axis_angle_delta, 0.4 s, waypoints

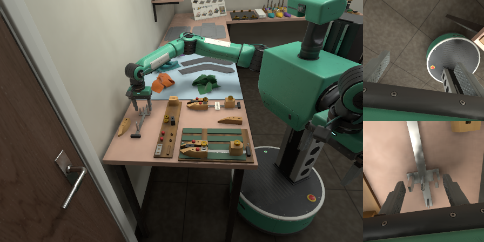R 718 -330 859, -1 0 -100, 89 -46 0, 64. L 399 399 1058, 0 0 -100, 0 -100 0, 110. Base. Camera 828 599 1492, -25 -74 -63, -93 37 -7

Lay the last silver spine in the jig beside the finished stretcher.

right position: 0.0 0.0 -0.8; rotation: 0.09 -0.63 0.77 0.7
left position: 0.0 0.1 0.0; rotation: 0.39 -0.92 -0.01 0.1
base: 0.1 0.0 0.0
